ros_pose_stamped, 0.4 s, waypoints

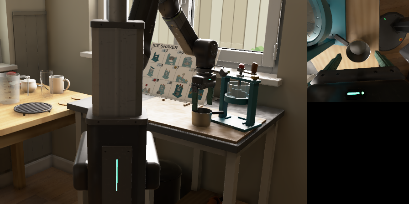R 293 -341 98, 0 0 -100, -73 69 0, 104. Base. Camera -1136 -4 505, 96 -9 -27, -9 -100 3
pose: {position: {x: 0.2928, y: -0.3415, z: 0.0977}, orientation: {x: 0.396, y: -0.918, z: -0.002, w: 0.000}}
gripper: {position: 0.1041}
base: {forward: 0.0000, left: 0.0000, turn_left: 0.000}

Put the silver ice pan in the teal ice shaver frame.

pose: {position: {x: 0.2925, y: -0.3412, z: 0.0616}, orientation: {x: 0.396, y: -0.918, z: -0.002, w: 0.000}}
base: {forward: 0.0000, left: -0.0001, turn_left: 0.000}
